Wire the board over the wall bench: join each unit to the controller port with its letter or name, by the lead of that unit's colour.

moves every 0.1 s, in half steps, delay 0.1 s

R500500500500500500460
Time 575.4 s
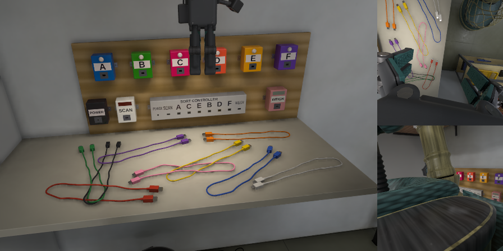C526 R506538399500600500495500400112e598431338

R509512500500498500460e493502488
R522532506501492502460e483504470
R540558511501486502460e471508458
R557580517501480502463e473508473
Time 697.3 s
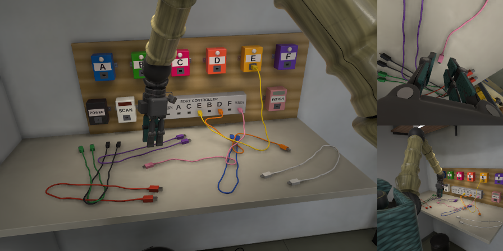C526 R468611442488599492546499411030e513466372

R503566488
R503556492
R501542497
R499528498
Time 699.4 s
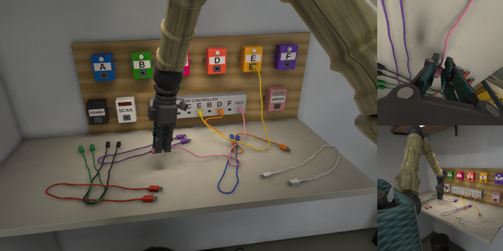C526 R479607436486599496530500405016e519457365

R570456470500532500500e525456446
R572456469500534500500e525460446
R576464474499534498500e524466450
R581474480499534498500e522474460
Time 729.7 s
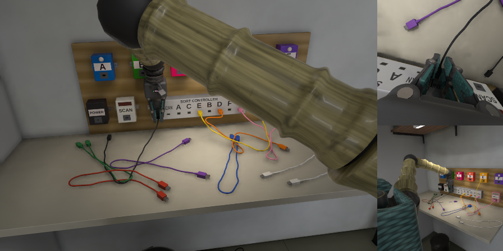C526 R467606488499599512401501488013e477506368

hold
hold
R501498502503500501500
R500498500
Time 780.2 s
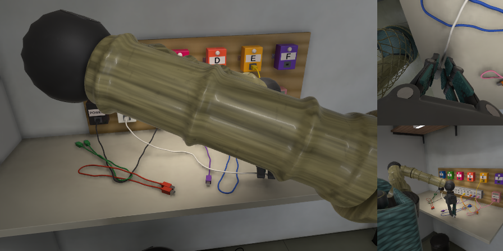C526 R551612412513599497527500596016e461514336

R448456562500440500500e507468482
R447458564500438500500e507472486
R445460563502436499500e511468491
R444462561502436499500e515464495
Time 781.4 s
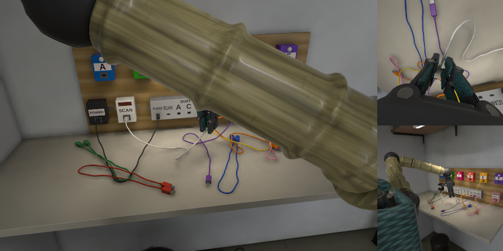C526 R511597448508599511413501550016e468498335

R417498534501446502500e510488513
R419498539501448502500e511488519
R427500558501456502500e513498540
R440502587501468502500e515512570
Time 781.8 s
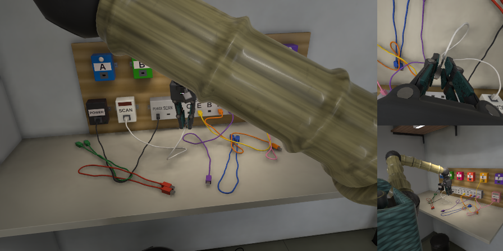C526 R491596457502599513400501507016e470497340

R452512601501476502500e518524586
R458524599501480502500e516534587
R470532576503486501500e512534569
R485538546503494501500e507530547
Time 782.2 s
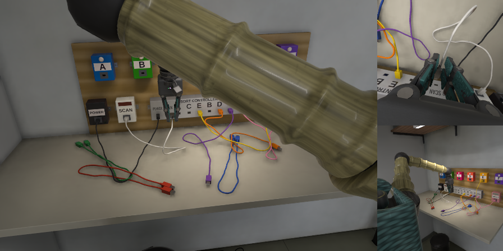C526 R480600478499599513401501489016e473504358

R499530522e503522527
R503512512e502512514
R504502505e501504506
R503500501e500502504
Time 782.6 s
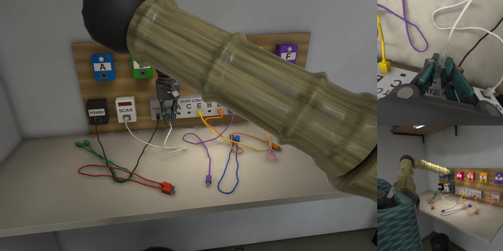C526 R478605483498599514401500487016e473507362

Re501500502
hold
R502498499
hold
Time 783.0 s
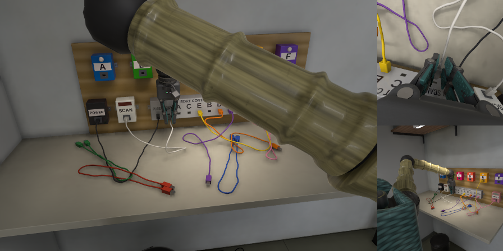C526 R479606484499599514401500487016e473507362

hold
hold
R499498498
R498498496
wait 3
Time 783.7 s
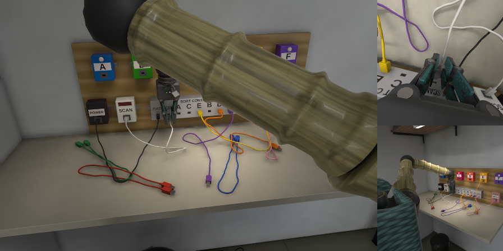C526 R479605483499599514401500487016e473507362

hold
R500498500
R500498504
R500498509
R498498510
R498498510
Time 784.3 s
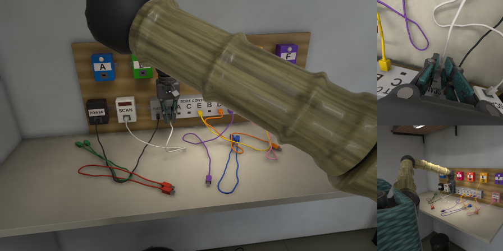C526 R478605485499599514401500487016e474507363

R498498510
R500498509
R500498509
R500498509
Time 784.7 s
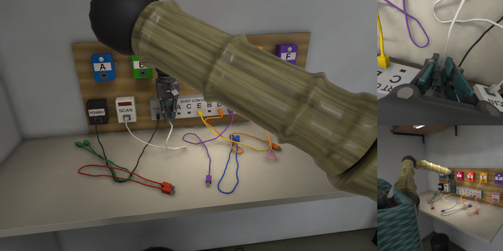C526 R478605487499599514401500487016e474508365

R498498512501500502500e501508508
R497498514
R497500519
R498500520
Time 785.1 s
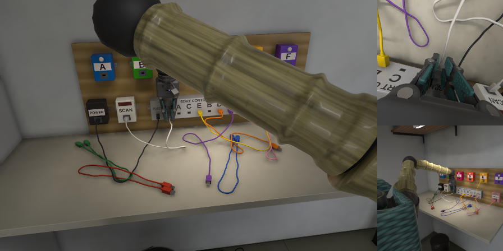C526 R478605488498599512401500488016e475509368

R497500523
R497500523
R501502502500500500500
R498502501504500500500
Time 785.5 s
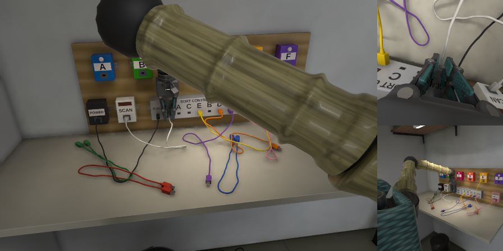C526 R478605489499599511401500487016e476510369

hold
R501500502
hold
hold
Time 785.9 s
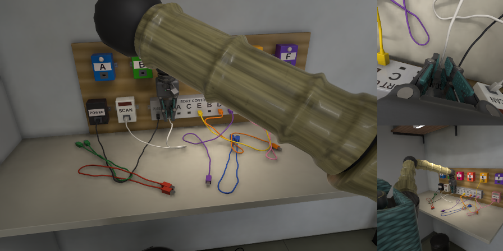C526 R478605489498599512401500487016e475509368

R501498502503500501500
R500498500
hold
hold
R500498500502500499518
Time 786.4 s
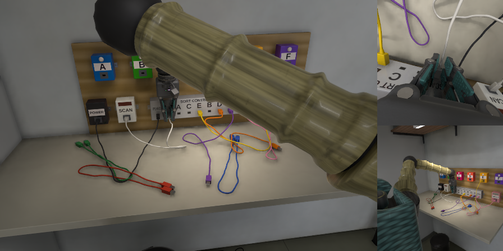C526 R478605489498599513401500487016e475509367

hold
hold
hold
R501486493
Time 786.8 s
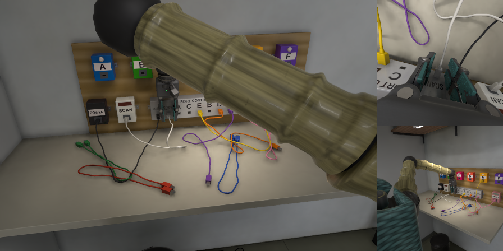C526 R478606489498599514401500487034e475509367

R501468487
R503450481e501472478
R506440478e500470474
R498440470500498500500e498468466
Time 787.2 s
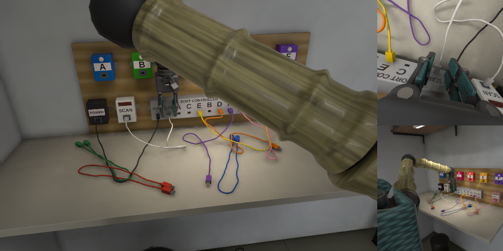C526 R478596486498599514401500487034e475503363

R484442463500496500500e497468458
R460456452500490500500e489476450
R426478440500482500500e482488443
R400500441500478500500e477502447
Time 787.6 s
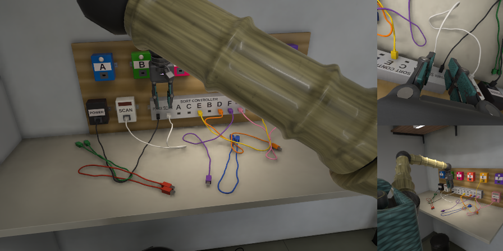C526 R472587478497599514402500481034e474498355

R388514453499476498500e477516462
R385520467500474500500e480524478
R386524477500476500500e483530490
R384524483500476500500e484536503
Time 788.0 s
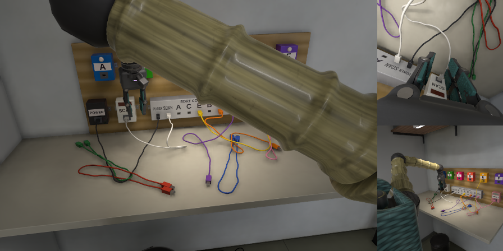C526 R445592468495599513408501462034e469503346

R382524488501476502500e484540509
R383526496501476502500e487546521
R383524507501476502500e492552538
R386522519501474502500e499558553
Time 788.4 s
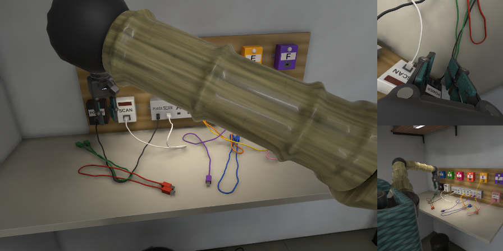C526 R419597466493599512416501446034e466513350

R392518532501476502500e509564570
R410514534501480502500e515562574
R437510530500486504500e515552565
R465502520500490504500
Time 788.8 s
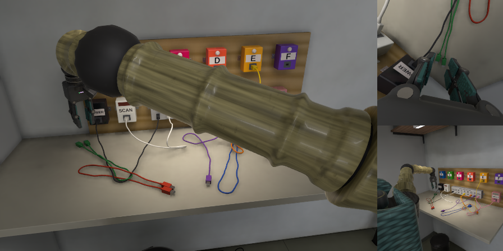C526 R399601473492599511425501434034e467527365

R488498507
R498494501
hold
hold
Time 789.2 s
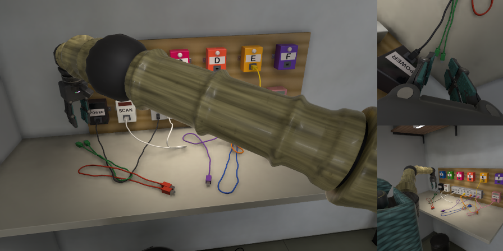C526 R397601473491599511427500432034e468529367

hold
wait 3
R502498499
hold
hold
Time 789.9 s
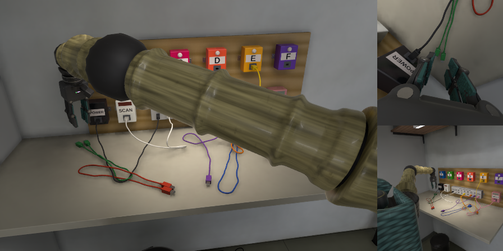C526 R397601474490599511426500432034e468528367

hold
R489514505506498504491
R477532512509494507500
R464550518512488512500
R458560523515486515500
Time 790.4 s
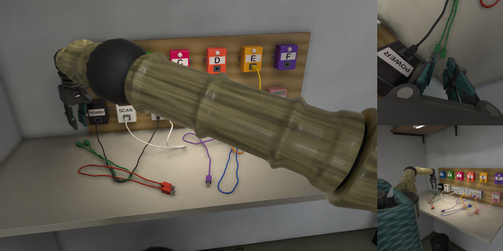C526 R394606476486598515429501430025e468531367

R459560522515488515500
R467558519512490512500
R481550512508492509500e499534507
R493540503e494528502
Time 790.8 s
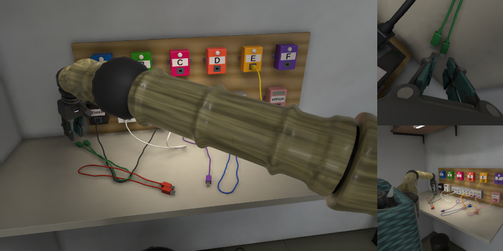C526 R386620480475594522435501424025e468541371

R505526491497500499500
R514514483493500494500
R524506479492500491500
R525502478491500489500
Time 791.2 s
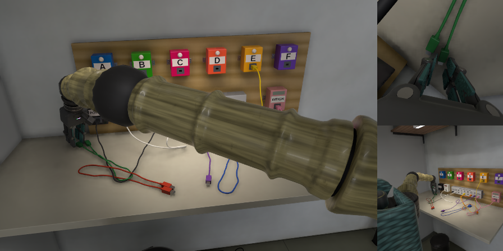C526 R388625478478596518436500423025e467542370

R525502478490500487500
R527502477490500487500
R525502478491500489500
R521502482492500491500
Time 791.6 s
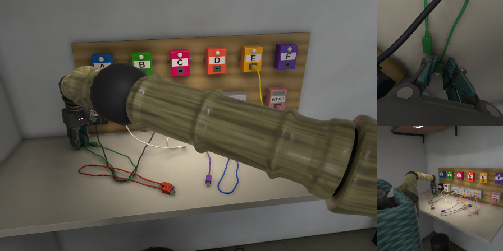C526 R393626474486598512436501423025e467542369

R512500488
hold
hold
hold
hold
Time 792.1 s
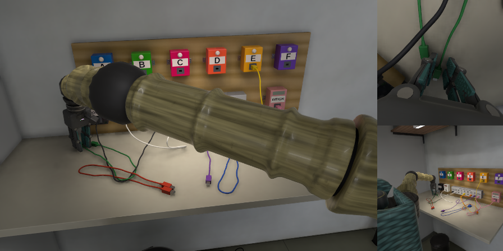C526 R395626472489599509436500423025e467541369

hold
R500500500
hold
hold
R500500500500500500475
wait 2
